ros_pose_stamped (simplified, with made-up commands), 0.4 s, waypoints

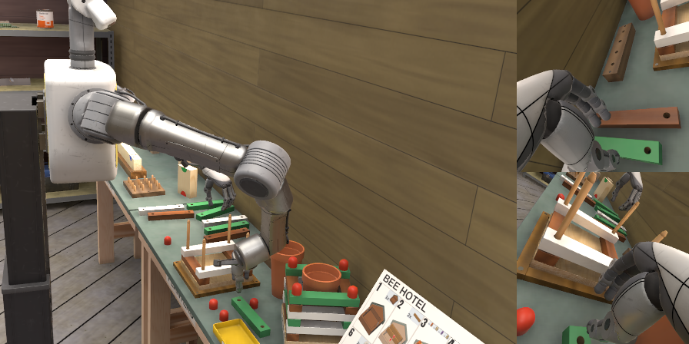R 465 -155 65, 6 20 -98, 25 94 21, 35, tips 14 25 134, 25 76 135, 6 77 135, -11 77 131. L 536 317 114, 0 0 -100, -70 71 0, 41, tips 14 -22 134, 25 -79 135, 7 -79 135, -11 -80 131. Camera -37 -1546 926, 34 88 -33, 94 -34 7
right_pose: {position: {x: 0.4654, y: -0.1553, z: 0.0652}, orientation: {x: 0.129, y: 0.986, z: 0.104, w: 0.016}}
right_gripper: {position: 0.0353}
right_thumb: {thumb_x: 0.0143, thumb_y: 0.0249, thumb_z: 0.1343}
right_index: {index_x: 0.0250, index_y: 0.0762, index_z: 0.1351}
right_middle: {middle_x: 0.0065, middle_y: 0.0765, middle_z: 0.1350}
right_ring: {ring_x: -0.0112, ring_y: 0.0773, ring_z: 0.1315}
left_pose: {position: {x: 0.5364, y: 0.3174, z: 0.1139}, orientation: {x: -0.381, y: 0.925, z: -0.001, w: 0.001}}
left_gripper: {position: 0.0407}
left_thumb: {thumb_x: 0.0139, thumb_y: -0.0222, thumb_z: 0.1341}
left_index: {index_x: 0.0248, index_y: -0.0792, index_z: 0.1354}
left_middle: {middle_x: 0.0065, middle_y: -0.0790, middle_z: 0.1351}
left_ring: {ring_x: -0.0112, ring_y: -0.0799, ring_z: 0.1313}

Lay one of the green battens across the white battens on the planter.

right_pose: {position: {x: 0.4672, y: -0.1868, z: 0.0631}, orientation: {x: 0.327, y: 0.943, z: 0.064, w: 0.023}}
right_gripper: {position: 0.0410}
right_thumb: {thumb_x: 0.0143, thumb_y: 0.0224, thumb_z: 0.1343}
right_index: {index_x: 0.0250, index_y: 0.0787, index_z: 0.1351}
right_middle: {middle_x: 0.0065, middle_y: 0.0790, middle_z: 0.1350}
right_ring: {ring_x: -0.0112, ring_y: 0.0793, ring_z: 0.1315}
left_pose: {position: {x: 0.5359, y: 0.3164, z: 0.1139}, orientation: {x: -0.381, y: 0.925, z: -0.001, w: 0.001}}
left_gripper: {position: 0.0410}
left_thumb: {thumb_x: 0.0138, thumb_y: -0.0223, thumb_z: 0.1341}
left_index: {index_x: 0.0248, index_y: -0.0797, index_z: 0.1354}
left_middle: {middle_x: 0.0065, middle_y: -0.0787, middle_z: 0.1351}
